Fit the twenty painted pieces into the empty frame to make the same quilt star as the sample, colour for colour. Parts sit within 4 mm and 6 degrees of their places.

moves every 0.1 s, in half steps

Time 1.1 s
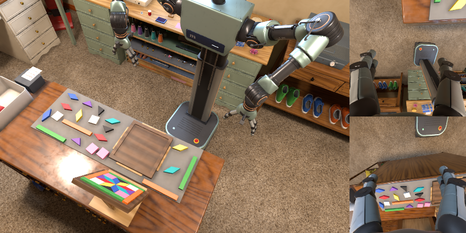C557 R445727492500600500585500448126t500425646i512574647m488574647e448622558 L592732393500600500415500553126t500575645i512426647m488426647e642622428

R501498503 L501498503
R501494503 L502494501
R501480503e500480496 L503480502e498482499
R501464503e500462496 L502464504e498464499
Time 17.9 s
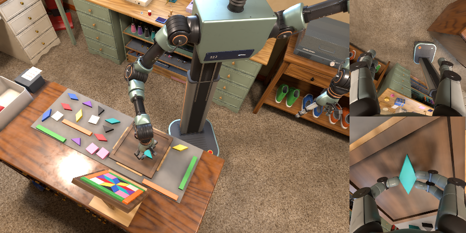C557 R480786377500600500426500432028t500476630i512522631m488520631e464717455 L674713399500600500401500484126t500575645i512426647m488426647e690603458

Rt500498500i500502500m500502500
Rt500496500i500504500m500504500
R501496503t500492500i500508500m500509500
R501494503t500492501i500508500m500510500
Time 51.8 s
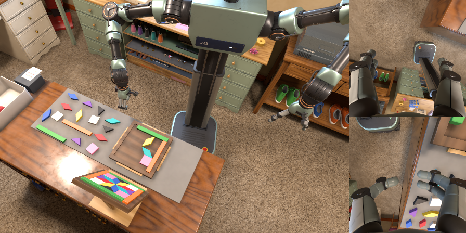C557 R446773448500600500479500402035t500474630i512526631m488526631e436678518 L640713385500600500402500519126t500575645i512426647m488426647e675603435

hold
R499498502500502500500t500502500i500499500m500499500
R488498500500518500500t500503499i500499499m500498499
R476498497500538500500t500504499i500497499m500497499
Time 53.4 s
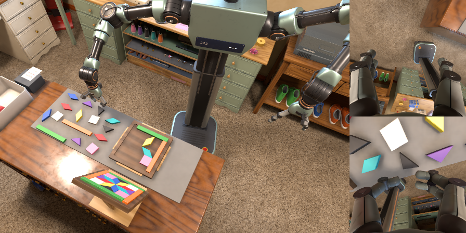C557 R407773448501600500424501565028t500477630i512522630m488522630e434676513 L640713385500600500402500519126t500575645i512426647m488426647e675603435

R445502520502594501500
R446508523499596502500
R444518526499596502500
R445530527502594501500
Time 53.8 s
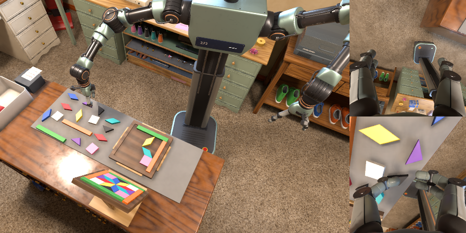C557 R393776453501600500495500600028t500477630i512522630m488522630e436682512 L640713385500600500402500519126t500575645i512426647m488426647e675603435

R454538525502582501500
R463538522501566503500
R478526517501544503500
R488514511499524502500
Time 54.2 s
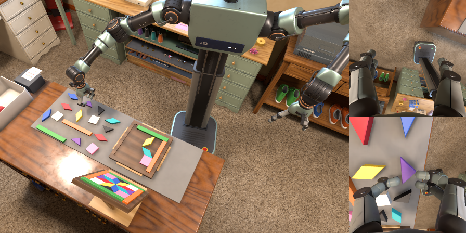C557 R386783457501600500538500593028t500477630i512522630m488522630e440692507 L640713385500600500402500519126t500575645i512426647m488426647e675603435

hold
R501500503
R502498501502500501500
R502498501
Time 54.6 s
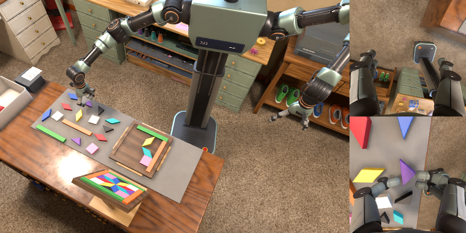C557 R386784457500600500540500592028t500477630i512522630m488522630e440693506 L640713385500600500402500519126t500575645i512426647m488426647e675603435

hold
hold
hold
R503496502
hold
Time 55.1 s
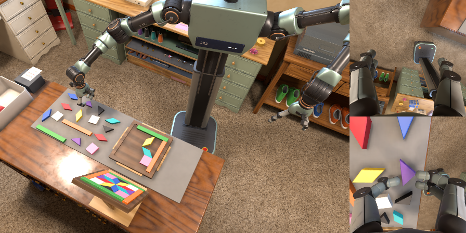C557 R386784457500600500540500592028t500477630i512522630m488522630e440693506 L640713385500600500402500519126t500575645i512426647m488426647e675603435

R503496502
hold
hold
R502508501
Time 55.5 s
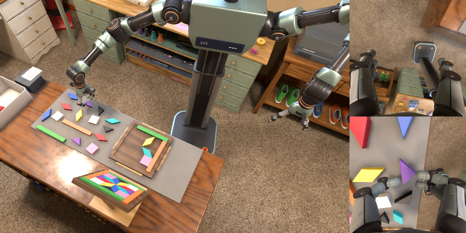C557 R386784457500600500540500592028t500477630i512522630m488522630e440693506 L640713385500600500402500519126t500575645i512426647m488426647e675603435

R502518501
R503520502
R502516501
R501510503
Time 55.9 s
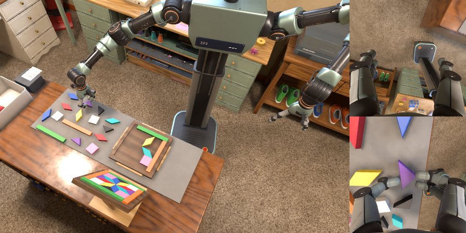C557 R386788457500600500540500592028t500477630i512522630m488522630e442696504 L640713385500600500402500519126t500575645i512426647m488426647e675603435

R502506501
hold
hold
hold
Rt500505500i500495501m500496501
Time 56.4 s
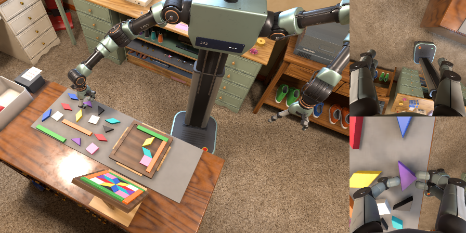C557 R386789457500600500540500592028t500477630i512522630m488522630e442697503 L640713385500600500402500519126t500575645i512426647m488426647e675603435

hold
Rt500505500i500495500m500495500
Rt500503500i500494500m500495500
Rt500500499i500498499m500498499
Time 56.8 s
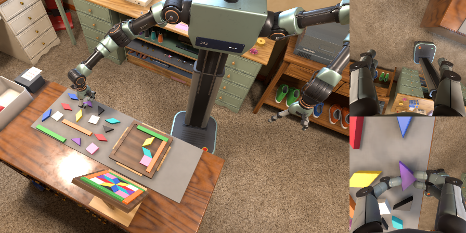C557 R386789457500600500540500592022t500480630i512518632m488519631e442697503 L640713385500600500402500519126t500575645i512426647m488426647e675603435

Rt500501498i500497498m500498498
R501494503
R501486503i500499499m500499499
R501474503
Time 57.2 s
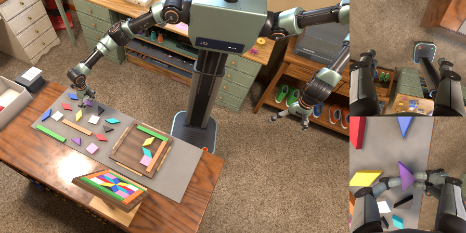C557 R386788457500600500540500592022t500479630i512518631m488518630e442696504 L640713385500600500402500519126t500575645i512426647m488426647e675603435

R502466504
R513460494498496499500
R530460479498488499500
R555468461500478500500
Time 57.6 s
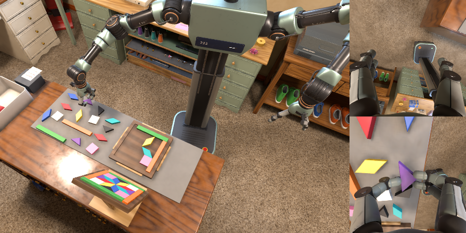C557 R390780454500600500534500594022t500479629i512518631m488518630e439690509 L640713385500600500402500519126t500575645i512426647m488426647e675603435

R582480440500466500500
R598490427500458500500
R605494422500456500500
R604496424500458500500
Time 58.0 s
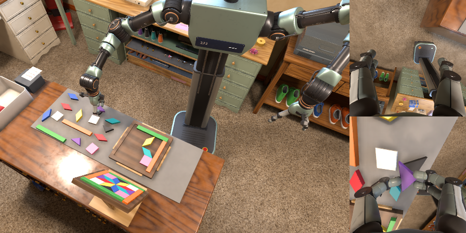C557 R411778438499600500504500600022t500479629i512518631m488518630e441694509 L640713385500600500402500519126t500575645i512426647m488426647e675603435

R605498422498456499500
R602498422499456497500
R601498424501456498500
R604498421500456500500
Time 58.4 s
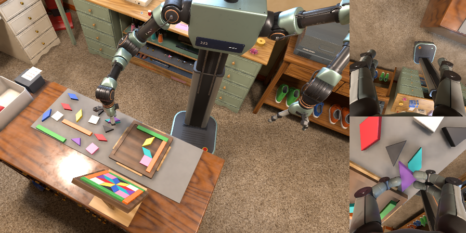C557 R433778421500600500471500596022t500479629i512518631m488518630e453710499 L640713385500600500402500519126t500575645i512426647m488426647e675603435

R602498422500458500500
R602498422500456500500t500503499i500497499m500498500
R601498424500456500500
R600500426498458499500
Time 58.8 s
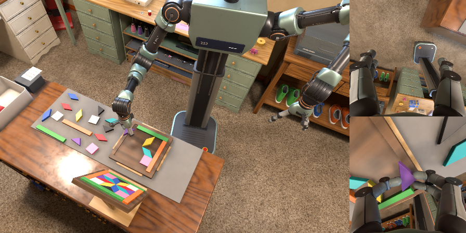C557 R455778404500600500442500581022t500479629i512518631m488518631e471723483 L641713385500600500402500519126t500575645i512426647m488426647e675603435

R604500424498458499500
R604500424499456502500
R601500424499456502500
R594504429500460500500
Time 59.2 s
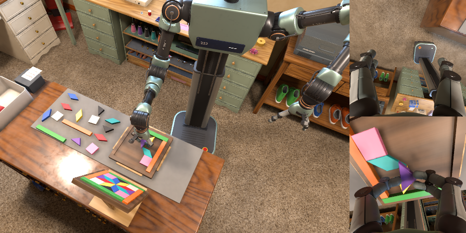C557 R477778387500600500419500559022t500479630i512518631m488518631e491726467 L641713385500600500402500519126t500575645i512426647m488426647e675603435

R580508439500466500500
R558510456498474499500
R535508475498484499500
R515504491
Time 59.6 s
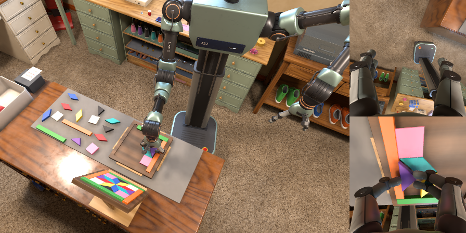C557 R488780378500600500411500545022t500479630i512518631m488518631e502723457 L641713384500600500402500519126t500575645i512426647m488426647e675603435

R504500500498498499500
hold
hold
hold
hold
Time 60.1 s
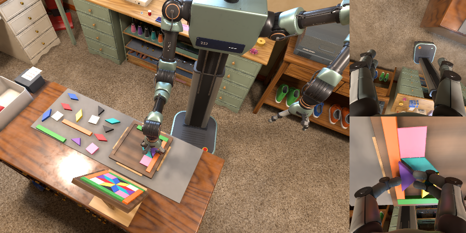C557 R488780378500600500410500544022t500479630i512518631m488518631e502723457 L641713385500600500402500519126t500575645i512426647m488426647e675603435

hold
R496500502
hold
hold
hold
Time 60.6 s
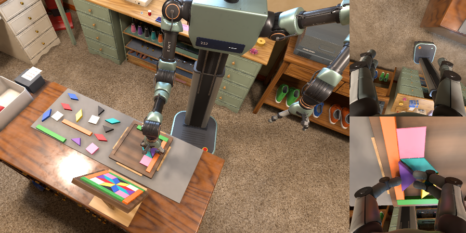C557 R488781378500600500410500544022t500479630i512518631m488518631e502723457 L641713385500600500402500519126t500575645i512426647m488426647e675603435

R498504503
R498508503
R498512503
R499514502
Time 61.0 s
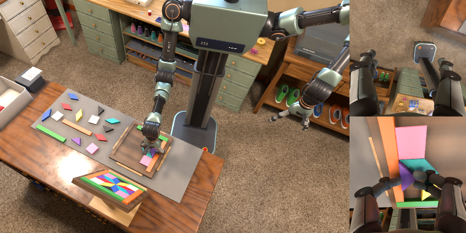C557 R488783378500600500410500544022t500479630i512518631m488518631e502723457 L641713385500600500402500519126t500575645i512426647m488426647e675603435

R499512502
R499510502
hold
hold
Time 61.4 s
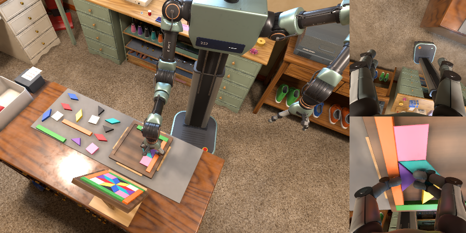C557 R488785378500600500410500544022t500479630i512518631m488518631e502723457 L641713385500600500402500519126t500575645i512426647m488426647e675603435

hold
R501500503t500502499i500498499m500498499
Rt500501500i500499500m500499500
Rt500499500i500501500m500501500
Rt500498500i500503500m500503500
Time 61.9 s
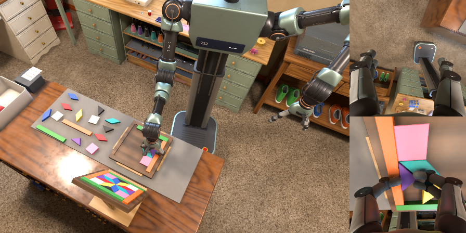C557 R488785378500600500410500544022t500479630i512518631m488518631e502723457 L641713385500600500402500519126t500575645i512426647m488426647e675603435

R499498502t500496500i500504500m500504500
R499494502
R499484502
R495476504500498500500t500500499i500502500m500501500
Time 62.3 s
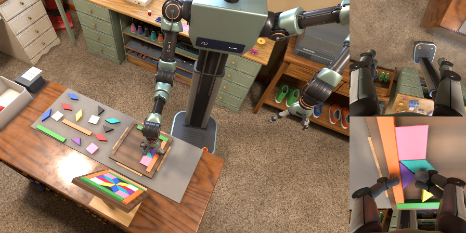C557 R488783378500600500410500544029t500476630i512521631m488522631e502723457 L641713385500600500402500519126t500575645i512426647m488426647e675603435

R477478514500484500500t500501500
R453482527500466500500
R419490544500444500500
R391494557500424500500
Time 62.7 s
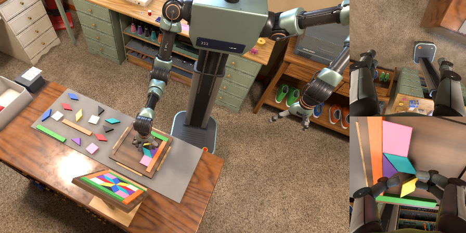C557 R475780384500600500401500513029t500476630i512523631m488522631e495724461 L641713384500600500402500519126t500575645i512426647m488426647e675603435

R380496564500416500500
R381498563500416500500
R383500564500414500500
R383498564500414500500
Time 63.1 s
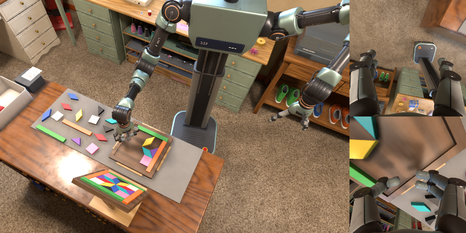C557 R449780398500600500412500452029t500477630i512523631m488522631e475722473 L640713385500600500402500519126t500575645i512426647m488426647e675603435

R384498562500414500500
R384502562500414500500
R400510555500426500500
R417516547500440500500
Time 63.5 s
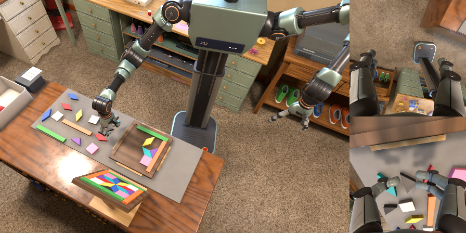C557 R426782410500600500454500411029t500477630i512523631m488522631e460715482 L640713385500600500402500519126t500575645i512426647m488426647e675603435

R446514530500460500500
R473508516500478500500
R491502506499490502500
hold
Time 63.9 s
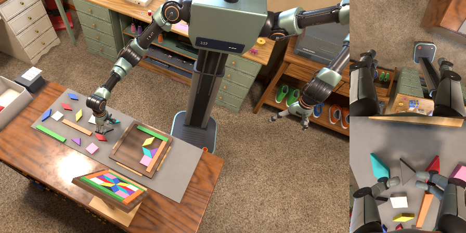C557 R420784413500600500468500405029t500477630i512523631m488522631e457713483 L640713385500600500402500519126t500575645i512426647m488426647e675603435

hold
R501498503
hold
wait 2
R503498502
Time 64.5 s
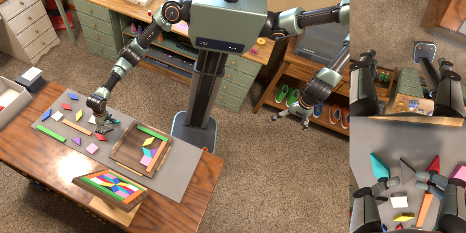C557 R420784413500600500468500405029t500477630i512523631m488522631e457713483 L640713385500600500402500519126t500575645i512426647m488426647e675603435

hold
R502498501
hold
hold
R502510501
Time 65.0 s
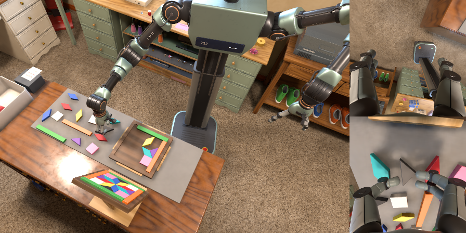C557 R420784413500600500468500405029t500477630i512523631m488522631e457713483 L640713385500600500402500519126t500575645i512426647m488426647e675603435

R502520501
R502520501
R501514503
R501510503
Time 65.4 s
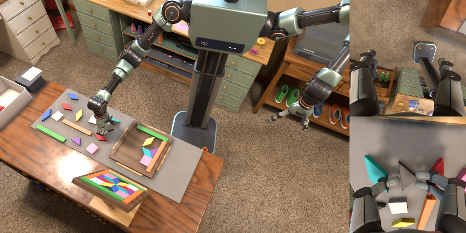C557 R420788413500600500468500405029t500477630i512523631m488522631e458714482 L640713385500600500402500519126t500575645i512426647m488426647e675603435

R501506503
hold
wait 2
Rt500505500i500495500m500494500
hold
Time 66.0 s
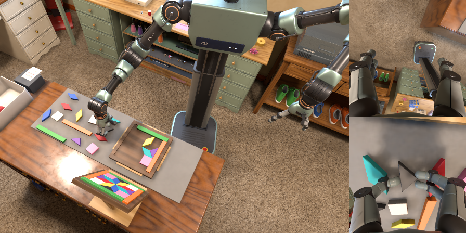C557 R420789413500600500468500405025t500479630i512521631m488520631e459714481 L640713385500600500402500519126t500575645i512426647m488426647e675603435

Rt500505500i500495500
Rt500498500i500495500m500499499
Rt500500499i500498499m500498498
Rt500501498m500497498
R501494503i500500499m500498499
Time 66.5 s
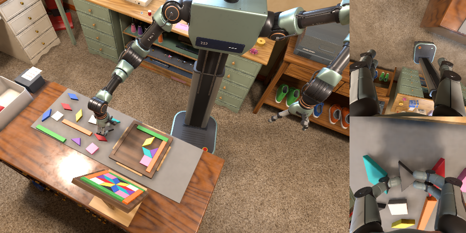C557 R420789413500600500468500405022t500479629i512518631m488518631e459714481 L640713385500600500402500519126t500575645i512426647m488426647e675603435

R501486503i500499499
R501476503
R501468503
R513460498
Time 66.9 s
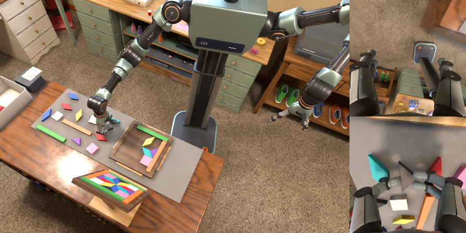C557 R420785413500600500468500405022t500479629i512518631m488518631e457713483 L640713385500600500402500519126t500575645i512426647m488426647e675603435

R535458493501502498500
R568468488501504498500
R603480482500506500500
R623490480500508500500
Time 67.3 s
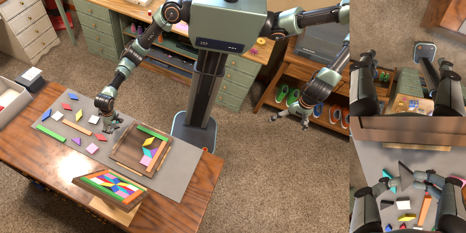C557 R434778410500600500465500406022t500479629i512518631m488518631e460716486 L640713385500600500402500519126t500575645i512426647m488426647e675603435

R631494478500508500500
R627498478500508500500
R630502477501508498500t500502500i500498499
R617504479501508498500
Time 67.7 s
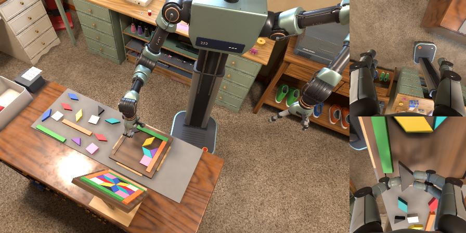C557 R462778405500600500460500409022t500479629i512518631m488518631e478726483 L641713385500600500402500519126t500575645i512426647m488426647e675603435

R602510481500506500500m500498500
R574512487500504500500
R546508494
R520504498
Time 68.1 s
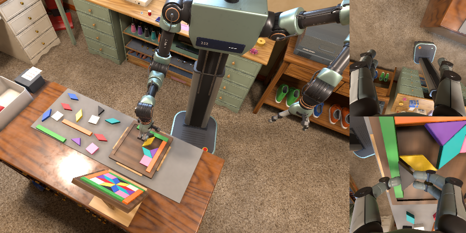C557 R479780402500600500456500410022t500479630i512518631m488517631e494730480 L641713385500600500402500519126t500575645i512426647m488426647e675603435

hold
hold
R499498502
hold
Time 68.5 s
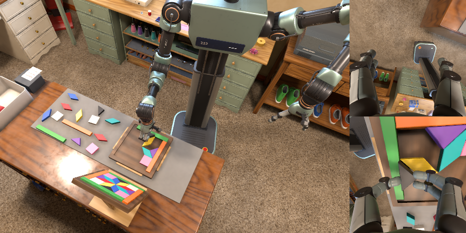C557 R480781401500600500456500410022t500479630i512518631m488517631e495730479 L641713385500600500402500519126t500575645i512426647m488426647e675603435

R501500503
R498506503
R498512503
R498514503
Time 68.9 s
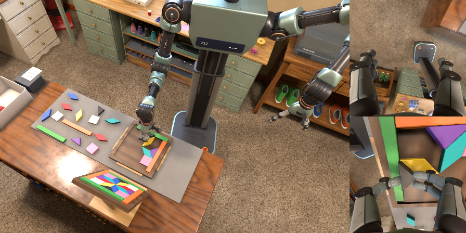C557 R480782402500600500456500410022t500479630i512518631m488517631e495730480 L641713385500600500402500519126t500575645i512426647m488426647e675603435

R498512503
R501510503
R501508503
hold
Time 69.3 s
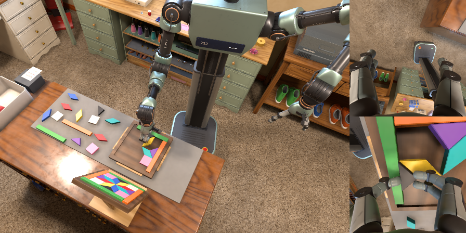C557 R480785402500600500456500410022t500479630i512518631m488517631e495731480 L641713385500600500402500519126t500575645i512426647m488426647e675603435

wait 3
R499500502i500499500
Rt500501500m500499500
Rt500499500i500501500m500501500
Rt500497500i500503500m500503500
